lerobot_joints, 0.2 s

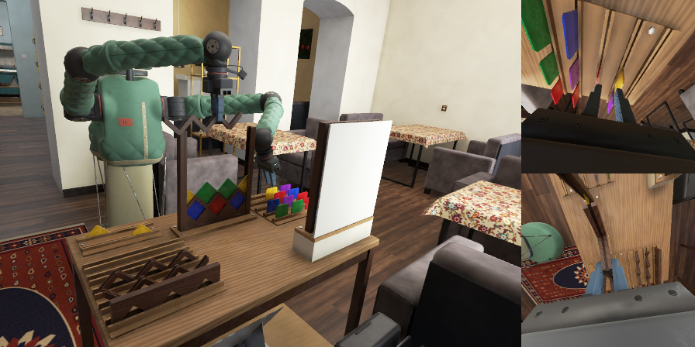R joints 114 2 -100 50 -65 97 130, 937 130 410, 0 4 -100, 99 15 0, 15. L joints 107 53 -115 96 -94 93 140, 814 443 110, -6 34 -94, -99 -15 0, 24. Torso joints 522. Base. Camera 1874 -270 554, -81 50 -31, 50 86 8
{"right_j1.pos": 113.8, "right_j2.pos": 2.1, "right_j3.pos": -99.6, "right_j4.pos": 50.2, "right_j5.pos": -64.9, "right_j6.pos": 96.6, "right_j7.pos": 129.7, "right_grip.pos": 14, "left_j1.pos": 107.1, "left_j2.pos": 52.6, "left_j3.pos": -115.1, "left_j4.pos": 95.5, "left_j5.pos": -94.3, "left_j6.pos": 92.9, "left_j7.pos": 139.7, "left_grip.pos": 22, "t1.pos": 522.2, "forward.pos": 0.0, "left.pos": 0.0, "turn_left.pos": 0.0}

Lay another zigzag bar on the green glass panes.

{"right_j1.pos": 115.4, "right_j2.pos": -0.5, "right_j3.pos": -98.6, "right_j4.pos": 50.6, "right_j5.pos": -63.9, "right_j6.pos": 97.7, "right_j7.pos": 133.0, "right_grip.pos": 0, "left_j1.pos": 105.2, "left_j2.pos": 51.0, "left_j3.pos": -116.7, "left_j4.pos": 92.0, "left_j5.pos": -97.7, "left_j6.pos": 92.6, "left_j7.pos": 138.2, "left_grip.pos": 22, "t1.pos": 522.1, "forward.pos": 0.0, "left.pos": 0.1, "turn_left.pos": 0.0}
